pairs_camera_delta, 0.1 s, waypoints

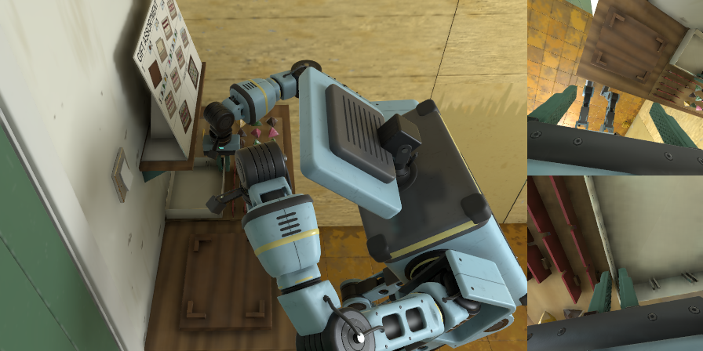R -128 -28 1570, 1 69 72, -100 1 0, 13. L -12 101 985, -3 57 82, -19 -81 56, 110. Camera 1150, -1 -69 -72

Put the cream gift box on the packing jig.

R: position x=+0 y=+2 z=+2 rotation rx=-0.4 ry=-0.5 rz=-0.1 grip=-13 | L: position x=+0 y=+0 z=+0
